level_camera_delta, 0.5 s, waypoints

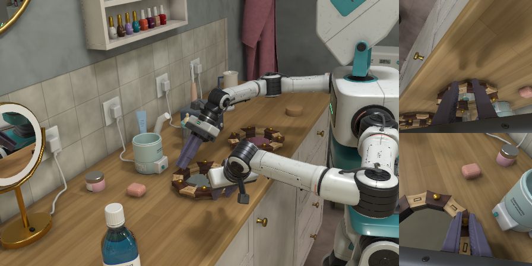R -94 660 1284, -54 77 -36, -55 0 83, 15. L 32 653 1066, -21 76 61, -95 0 -32, 29. Base. Camera 715, -2 39 92, 100 5 0

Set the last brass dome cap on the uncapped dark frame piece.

R500507500500500500514 L498499504497501499478 B500500500
